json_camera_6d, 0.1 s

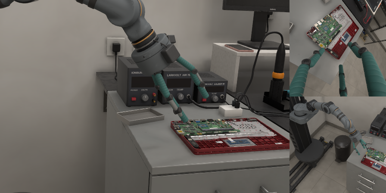R 113 25 1023, 53 77 35, 82 -57 -2, 93. Base. Camera 424, 5 -96 -29
{"arm": {"position": [0.113, 0.025, 1.023], "rotation": [-0.184, -0.297, 0.937, 0.825, -0.565, -0.017], "gripper": 0.093}, "base": [0.000, 0.000, 0.000]}

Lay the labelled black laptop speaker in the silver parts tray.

{"arm": {"position": [0.123, 0.034, 1.029], "rotation": [-0.235, -0.282, 0.930, 0.806, -0.591, 0.025], "gripper": 0.093}, "base": [0.000, 0.000, 0.000]}
